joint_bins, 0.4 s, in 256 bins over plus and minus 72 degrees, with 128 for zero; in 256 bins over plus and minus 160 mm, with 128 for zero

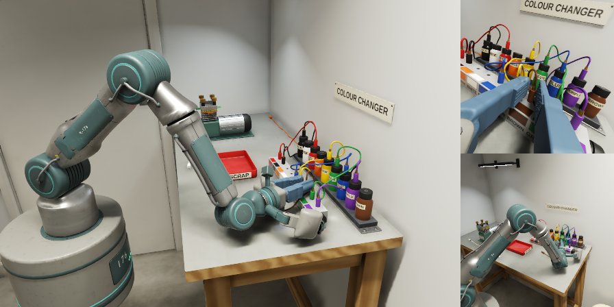R joints 16 44 109 121 73 22, 723 15 63, 78 63 -4, 63 -78 2, 15. Torso joints 36. Base. Camera 577 -801 506, -7 92 -39, 100 6 -4

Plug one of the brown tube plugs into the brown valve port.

133 120 132 115 120 129 86 128 128 128 128
